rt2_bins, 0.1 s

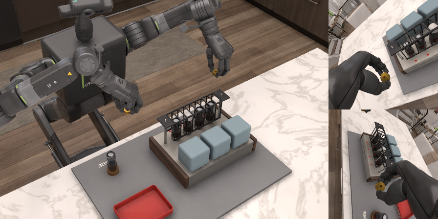R 431 -86 197, 0 0 -100, 68 74 1, 17, tips 15 30 124, 23 63 126, 7 61 125, -10 43 56, -22 42 51. L 466 274 190, 0 -1 -100, -100 2 0, 17, tips 15 -29 125, 23 -61 125, 6 -62 125, -10 -43 56, -22 -42 50. Base. Camera 1252 -612 1076, -57 47 -67, 64 77 -1

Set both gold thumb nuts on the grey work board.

0 126 127 116 127 127 116 249 128 128 128 128 128 128 128 128 128 128 128 128 128 128 128 127 128 118 128 128 142 249 128 128 128 128 128 128 128 128 128 128 128 128 128 128 128 128 128 128
